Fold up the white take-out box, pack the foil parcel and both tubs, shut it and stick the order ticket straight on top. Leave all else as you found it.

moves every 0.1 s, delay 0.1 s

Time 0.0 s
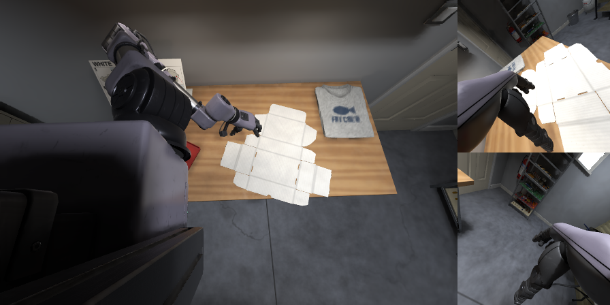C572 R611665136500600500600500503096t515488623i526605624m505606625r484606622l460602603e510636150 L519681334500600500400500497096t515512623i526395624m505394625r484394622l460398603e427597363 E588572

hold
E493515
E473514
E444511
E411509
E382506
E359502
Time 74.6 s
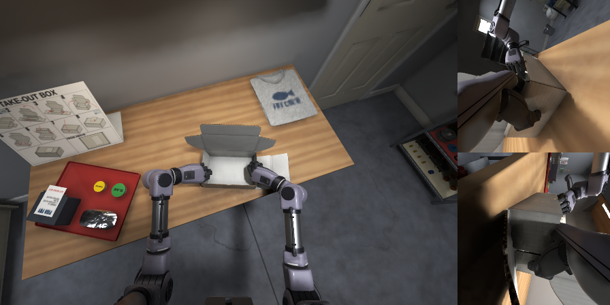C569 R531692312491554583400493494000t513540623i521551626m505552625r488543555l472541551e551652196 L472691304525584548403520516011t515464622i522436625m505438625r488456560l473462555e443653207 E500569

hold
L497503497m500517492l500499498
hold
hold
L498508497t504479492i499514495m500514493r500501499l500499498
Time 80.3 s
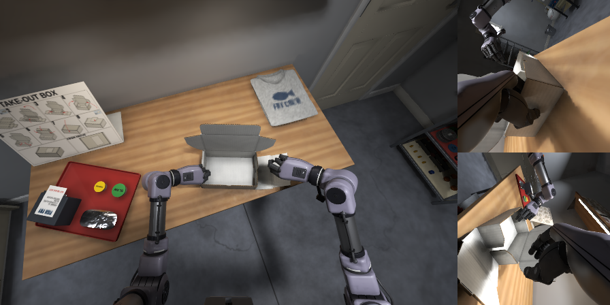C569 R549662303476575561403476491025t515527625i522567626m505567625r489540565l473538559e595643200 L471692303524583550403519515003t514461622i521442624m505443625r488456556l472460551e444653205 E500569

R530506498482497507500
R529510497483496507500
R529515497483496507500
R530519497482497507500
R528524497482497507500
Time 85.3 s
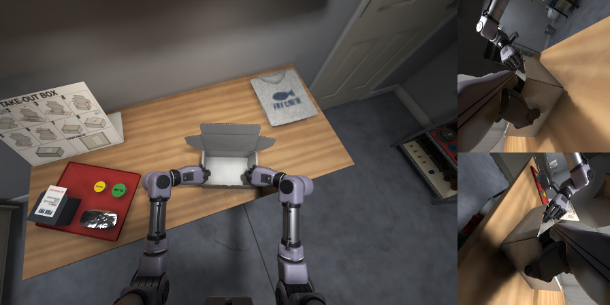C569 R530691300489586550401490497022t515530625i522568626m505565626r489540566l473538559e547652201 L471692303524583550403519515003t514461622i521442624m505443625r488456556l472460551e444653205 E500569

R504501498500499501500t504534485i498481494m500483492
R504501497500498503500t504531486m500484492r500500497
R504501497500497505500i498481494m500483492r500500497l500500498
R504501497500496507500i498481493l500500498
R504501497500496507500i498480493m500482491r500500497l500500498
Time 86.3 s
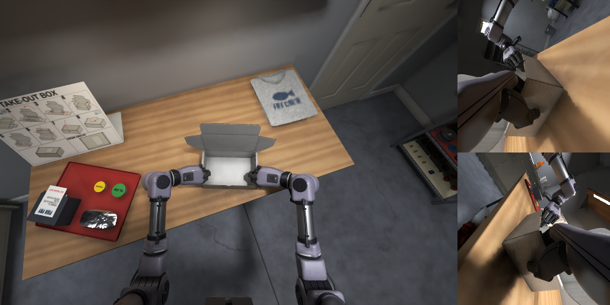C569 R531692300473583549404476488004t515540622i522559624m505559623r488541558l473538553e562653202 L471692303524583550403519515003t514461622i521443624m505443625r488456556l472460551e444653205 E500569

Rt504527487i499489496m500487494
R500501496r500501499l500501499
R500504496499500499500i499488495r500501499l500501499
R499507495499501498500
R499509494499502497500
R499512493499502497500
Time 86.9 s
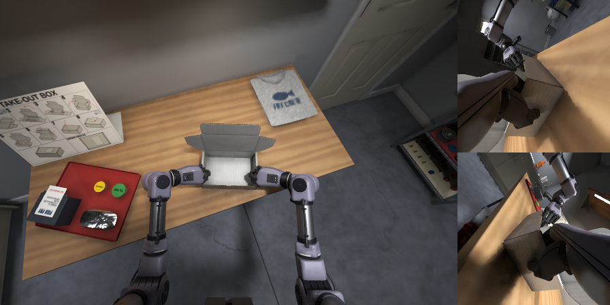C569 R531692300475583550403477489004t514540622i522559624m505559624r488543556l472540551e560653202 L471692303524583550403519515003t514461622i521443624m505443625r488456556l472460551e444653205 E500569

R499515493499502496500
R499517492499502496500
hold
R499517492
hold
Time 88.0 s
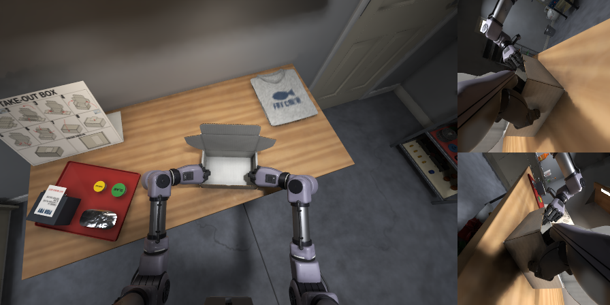C569 R532692300480584550402482492006t513540622i522561625m505560625r488543556l472540551e557653201 L471692303523584548403518515006t513462623i521441625m505442625r488457556l472460551e444653206 E500569

Ri500500499m500501500 Li500499500
Rt500497500i500503500m500503500 Lt500503500i500497500m500497500
Rt501489501i501508500m500508500r500499502l500499503 Lt501509500i501492500m500492500r500502503l500501503
Rt502483502i501514501m500510501r500498508l501498505 Lt502513501i501490501m500489500r500501505l500502505
R500499500t501483502i501514501m500512501r500498507l501498506 L500499500t502510501m500492500r500501507l501502506
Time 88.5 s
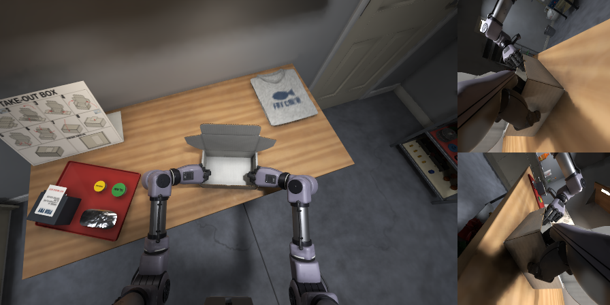C569 R532692300480584550402482492014t513535622i522565624m505565624r488543556l472540551e557653201 L471692303523584548403518515014t513466623i522437625m505438625r488457556l472460552e444653206 E500569

R500485500t501485501i501512501m500511501r500497508l500499505 L500486500t501505501i500497500r500501506l500501505
R500469500t500488500i501510500m500511500r500499506l500499504 L501470500r500501507
R500457498t500488500i501510500m500511500r500500503 L501457498r500502504l500500502
R500456496t500488500i501511500m500511500 L500455496r500501502
R500472497t500488500i501511500m500512500 L500472497
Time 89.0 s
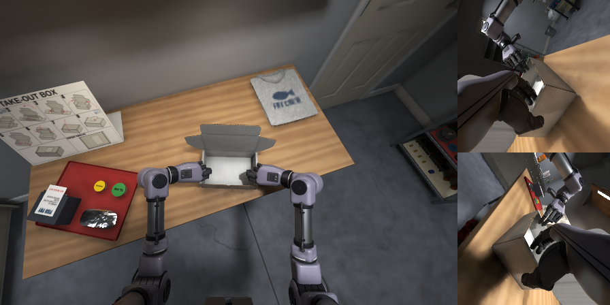C569 R532681299481584550402482492056t515513624i524584625m505582625r489540567l473537559e556653201 L471681302523584548403518514031t515476624i522431625m505430625r489459566l473462559e445653207 E500569

R499490499t500488500i501511500m500512500 L500490499
Rt500488500i501511500m500511500
Rt500489500i501511499m500511500
Ri501506499
Ri500501500m500503500
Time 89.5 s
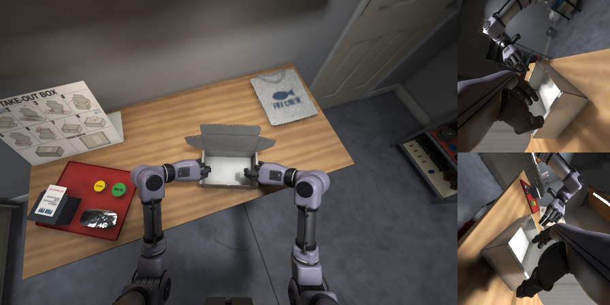C569 R532673298480585550402482492094t514493624i526603625m505600626r489540566l473537559e556653202 L471673301523585548403518514031t515476624i522431625m505430625r489460566l473462559e445653207 E500569

R500501501 L500501501
R500501502 L500501502
R500500503
hold
hold
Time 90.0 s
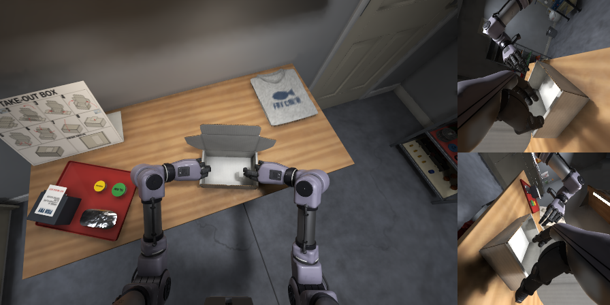C569 R532674299480584550402482492096t515490624i526604625m505604626r489540566l473537559e556653203 L471674302523584548403518515031t515476624i522431625m505430625r489460566l473462559e445653208 E500569

R500500499499501500500 L499500498499499500500
R506499499494506499500 L491497492498494498500
R511498498490511498500 L481494486496489497500
R514498498488514498500 L476492482495486496500
R515498498487515498500 L475492482495485496500
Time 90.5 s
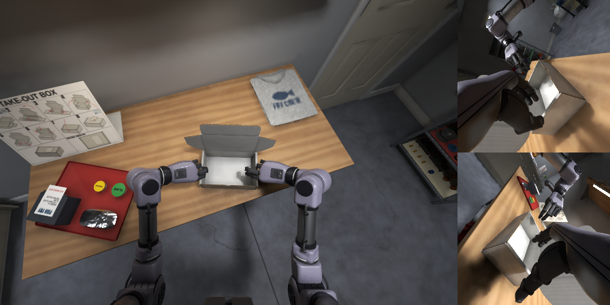C569 R534673299485588545401483501096t515491624i526604625m505604626r489540566l473537559e556653203 L468672299521586547402520506031t515476624i522431625m505430625r489460566l473462559e439653203 E500569

R516499498487516497500 L476492482495485495500
R514501498488515497500 L476492483496486495500
R513502498489516498500 L476491482496486495500
R514502498490516498500 L478492483496487496500
R515501497490517498500 L487495489497491498500
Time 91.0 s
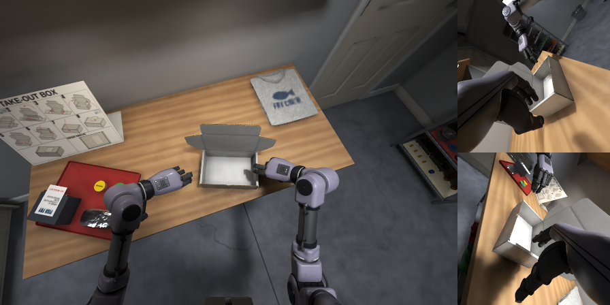C569 R543673297499597525406490534096t515491624i526604625m505603626r489540566l473537559e556653205 L453667289515588544407528476031t515476624i522431625m505430625r489460566l473462559e411642184 E500569

R514501498490517498500 L495499496499496499500
R515500498490517498500
R514500498491517498500 L500501500
R513501497491517498500
R514501498492518498500
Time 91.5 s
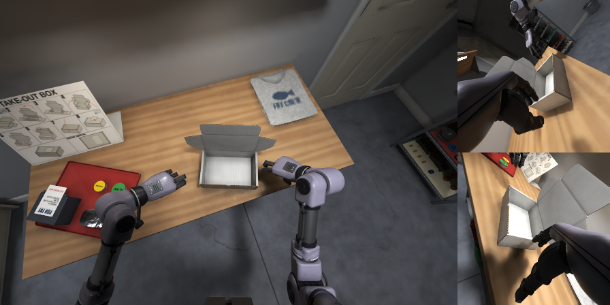C569 R550674295507600506421501562096t515491624i526604625m505603626r489540566l473537559e555653206 L451667287514589543409529470031t515476624i522431625m505430625r489460566l473462559e408641182 E500569

R515500498493518498500
R514500498493518498500
R513500497493518498500
R512500498494518498500
R513500498495518498500
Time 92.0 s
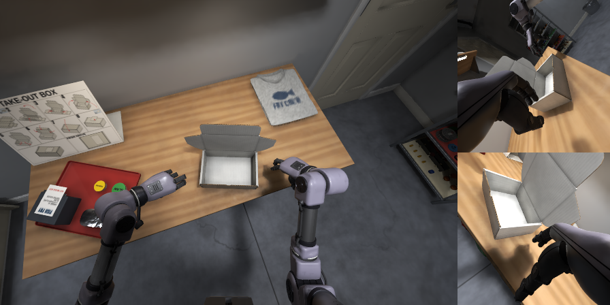C569 R558674293509599490446513583096t515491624i526604625m505603626r489540566l473537559e555653206 L451667287514589543409529470031t515476624i522431625m505430625r489460566l473462559e409641182 E500569

R513500498496519498500
R513500499496519498500
R513500499496519498500
R513499499497519498500
R513499498498519498500
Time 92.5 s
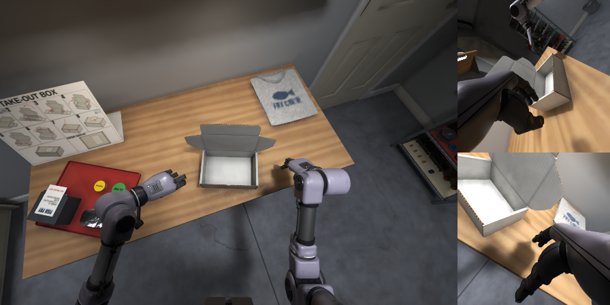C569 R564674292507598481474520594096t515491624i526604625m505603626r489540566l473537559e554653207 L451667287514589543409529470031t515476624i522431625m505430625r489460566l473462559e409641182 E500569

R513500498498519498500
R513500498499519498500
R512499499499519498500
R512499499500519498500
R513499499501519498500
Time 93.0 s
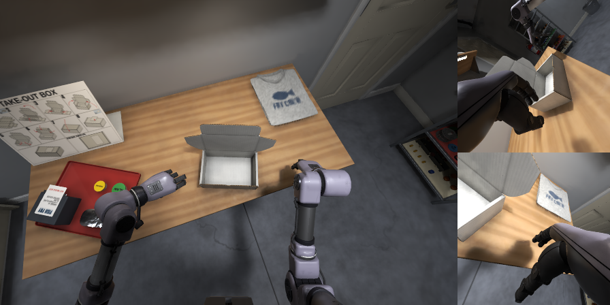C569 R571673290501597476512523596096t515491624i526604625m505603626r489540566l473537559e554653207 L451667287514589543409529470031t515476624i522431625m505430625r489460566l473462559e409641182 E500569

R513499499501519497500
R513499499501519497500 L500500500
R512499500502520497500
R512499499503519497500
R512499499504519497500
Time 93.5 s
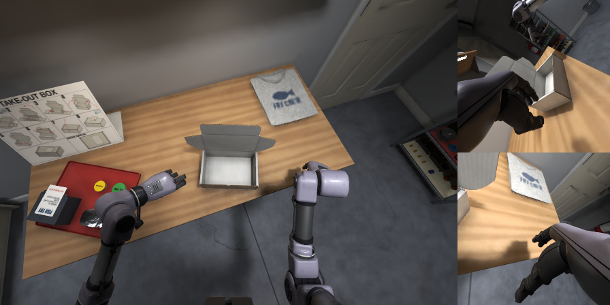C569 R577673290497598479546519587096t515491624i526604625m505603626r489540566l473537559e553653206 L451667287514589543409529470031t515476624i522431625m505430625r489460566l473462559e408641182 E500569

R513499499504518497500
R513499499504518497500
R513499499505518497500
R512499499506519496500
R512500499506518496500
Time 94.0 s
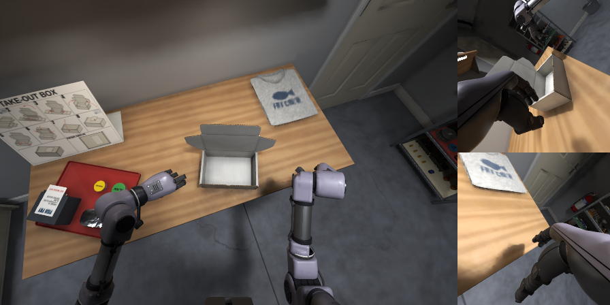C569 R583672290497599487570511570096t515491624i526604625m505603626r489540566l473537559e554653205 L451667287514589543409529470031t515476624i522431625m505430625r489460566l473462559e408641182 E500569

R512501499506518496500
R513503498507518496500
R511503499507517496500
R507502499505510497500
hold
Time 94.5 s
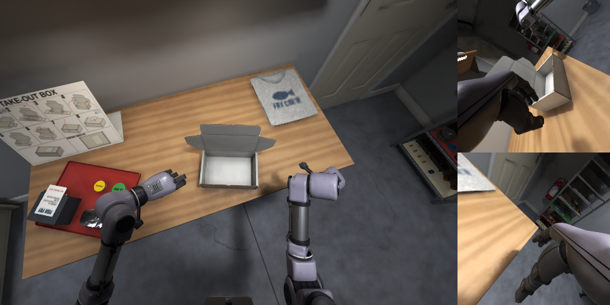C569 R590673290502600500590499544096t515491624i526604625m505603626r489540566l473537559e553653204 L451667287514589543409529470031t515476624i522431625m505430625r489460566l473462559e408641182 E500569

hold
hold
B500501500
B498504505
B496511513
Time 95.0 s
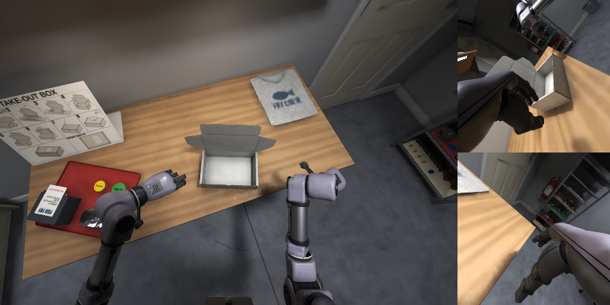C569 R591673290503600502591497542096t515491624i526604625m505603626r489540566l473537559e553653203 L451667287514589543409529470031t515476624i522431625m505430625r489460566l473462559e408641182 E500569

B493519524
B489526534
B485534544
B483540551
B480546559
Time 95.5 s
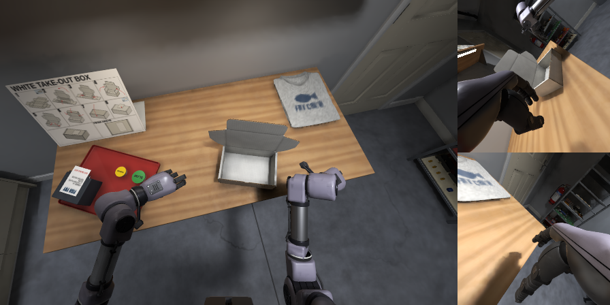C569 R591673290503600501591497542096t515491624i526604625m505603626r489540566l473537559e553653203 L451667287514589543409529470031t515476624i522431625m505430625r489460566l473462559e408641182 E500569

B477551567
B474555573
B473558576
B471561581
B471563583
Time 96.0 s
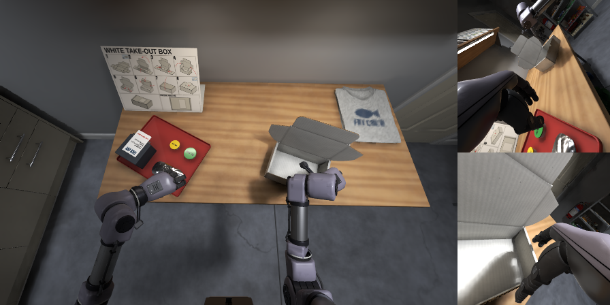C569 R591673290503600501591497542096t515491624i526604625m505603626r489540566l473537559e553653203 L451667287514589543409529470031t515476624i522431625m505430625r489460566l473462559e408641182 E500569

B470564585
B470564584
B470562583
B471562582
B473558577
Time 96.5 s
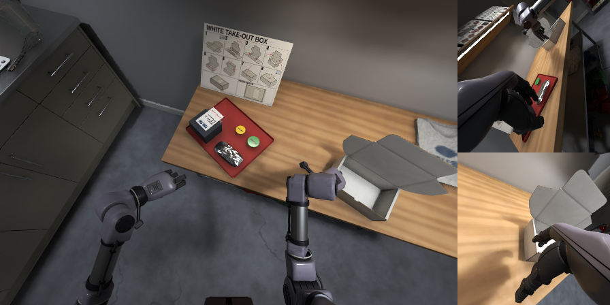C569 R590673290503600501591497542096t515491624i526604625m505603626r489540566l473537559e553653203 L451667287514589543409529470031t515476624i522431625m505430625r489460566l473462559e408641182 E500569

B475555572
B477549565
B480545559
B483538550
B486533543
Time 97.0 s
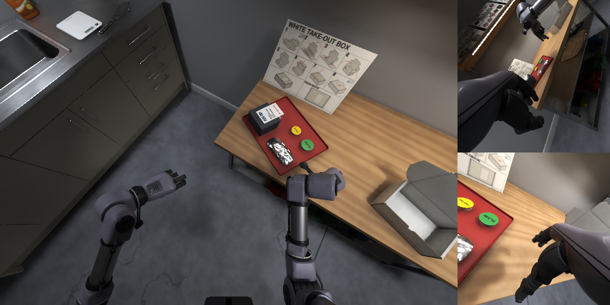C569 R591673290503600501591497542096t515491624i526604625m505603626r489540566l473537559e553653203 L451667287514589543409529470031t515476624i522431625m505430625r489460566l473462559e408641182 E500569

B490526533
B493518524
B496510513
hold
hold
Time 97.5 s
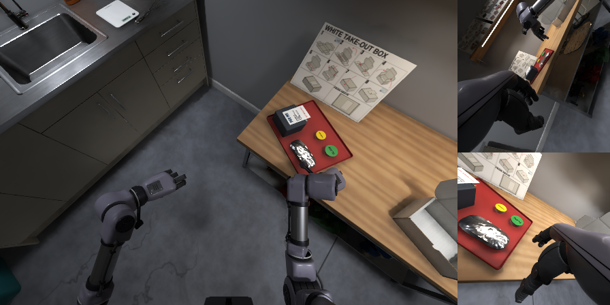C569 R590673290503600501591497542096t515491624i526604625m505603626r489540566l473537559e553653203 L451667287514589543409529470031t515476624i522431625m505430625r489460566l473462559e409641183 E500569

hold
hold
hold
R499505518
R499510537
